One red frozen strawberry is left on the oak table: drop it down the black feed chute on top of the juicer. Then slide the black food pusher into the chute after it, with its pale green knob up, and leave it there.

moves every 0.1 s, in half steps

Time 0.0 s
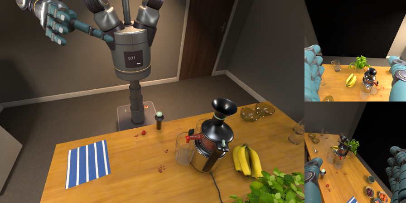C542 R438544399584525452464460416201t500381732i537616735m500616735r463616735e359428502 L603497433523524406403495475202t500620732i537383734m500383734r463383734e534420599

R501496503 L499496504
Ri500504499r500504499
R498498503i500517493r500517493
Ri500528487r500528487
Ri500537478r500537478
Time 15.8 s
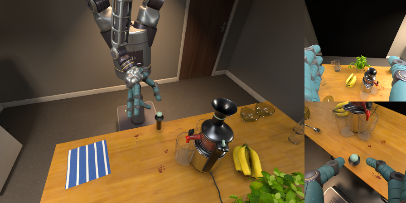C542 R501644412557569455438500421065t500452732i537662709m500546735r463665706e471474458 L603497433523525406403495475202t500620732i537383734m500383734r463383734e534420600

hold
R497498501
hold
R498500499
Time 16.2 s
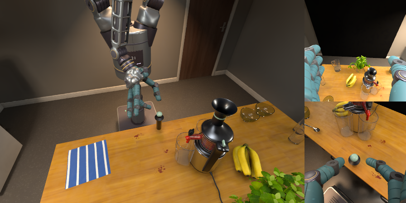C542 R501644412557570456438500421065t500452732i537662709m500546735r463665706e471474458 L603497433523525406403495475202t500620732i537383734m500383734r463383734e534420600

hold
hold
hold
R504512501t500504500i500503497m500497500
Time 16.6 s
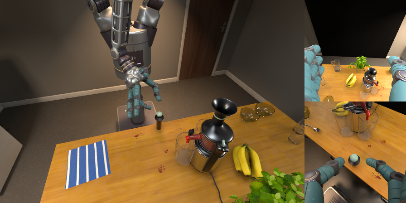C542 R502645412557570456438500421065t500452732i537662709m500546735r463665706e471474457 L603497433523525406403495475202t500620732i537383734m500383734r463383734e534420600

R512530496t500503499i500502498r500499501
R520544492500498500500t500507498i500499500m500492498r500495504
R522546488t500503500i500503497m500497500r500499500
R519548489t500505499i500503497m500494499r500498502
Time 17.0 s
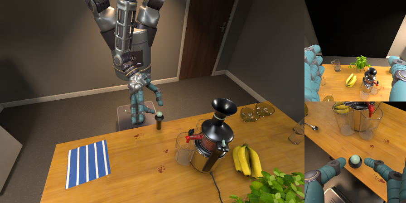C542 R506654410557570457439500421055t500457731i537657713m500540734r463661708e475483455 L603498433523525406403495475202t500620732i537383734m500383734r463383734e534420600

R515544491t500500501i500507493m500501501r500503497
R512538493
R510532492t500502501m500499501
R507526493t500505500m500496500r500501499
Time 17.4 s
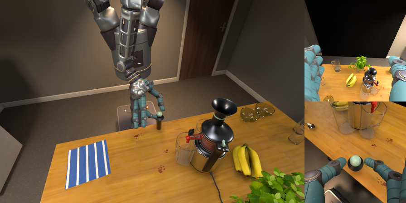C542 R509663407557570456439500421053t500458732i537657713m500540735r463664706e478492453 L603497433523525406403495475202t500620732i537383734m500383734r463383734e534420600

R506520494i500507494m500495500
R501510498t500506500m500495500
Rt500505500m500495500
Rt500505500m500495500
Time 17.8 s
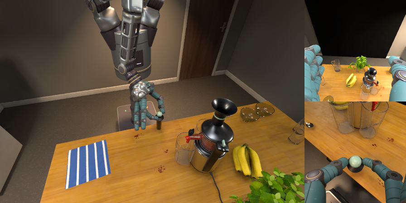C542 R510665407557570456439500421040t500465732i537663707m500533735r463664706e479495453 L603497433523525406403495475202t500620732i537383734m500383734r463383734e534420600

Rt500505500m500495500
Rt500505500m500495500
Rt500505500m500495500
Rt500505500m500495500
Rt500503499m500496499r500499501
